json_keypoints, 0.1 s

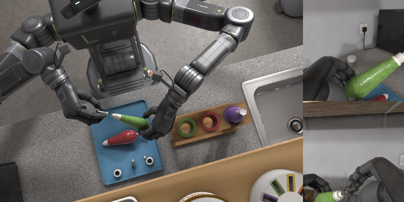R 438 -38 1211, 42 64 -64, 90 -18 41, 7, tips 15 37 124, 24 58 125, 7 58 125, -10 43 56, -22 42 51. L 499 71 1112, -3 -65 -76, -92 32 -24, 30, tips 15 -25 123, 22 -71 125, 5 -69 125, -12 -66 122, -28 -69 109. Base. Camera 563 91 1913, -17 4 -99, 26 97 -1
{"right": {"points": [387.6, -114.9, 1287.9, 425.9, -35.3, 1205.6, 449.9, -40.0, 1216.5], "thumb": [15.1, 36.5, 124.0], "index": [23.7, 58.2, 125.1], "middle": [6.5, 58.5, 125.2], "ring": [-10.0, 43.4, 55.6], "little": [-22.0, 42.1, 50.8]}, "left": {"points": [501.8, 148.2, 1203.7, 475.6, 78.6, 1106.3, 521.7, 62.6, 1118.2], "thumb": [15.2, -24.7, 123.3], "index": [21.9, -71.5, 125.0], "middle": [4.5, -68.5, 124.7], "ring": [-12.3, -66.5, 121.6], "little": [-27.7, -69.0, 108.9]}, "base": [0.0, 0.0, 0.000]}

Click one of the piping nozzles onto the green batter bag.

{"right": {"points": [387.9, -114.1, 1287.7, 429.4, -35.2, 1206.8, 447.3, -38.8, 1215.0], "thumb": [15.7, 46.7, 120.9], "index": [22.5, 52.6, 123.2], "middle": [6.2, 52.7, 122.5], "ring": [-10.1, 43.7, 55.4], "little": [-21.5, 41.7, 51.2]}, "left": {"points": [502.4, 148.1, 1203.0, 482.7, 76.1, 1107.4, 515.6, 64.8, 1115.8], "thumb": [19.3, -58.4, 110.2], "index": [20.6, -49.6, 118.3], "middle": [4.4, -56.4, 120.2], "ring": [-12.3, -66.4, 121.6], "little": [-27.7, -68.9, 108.8]}, "base": [0.1, 0.0, 0.000]}
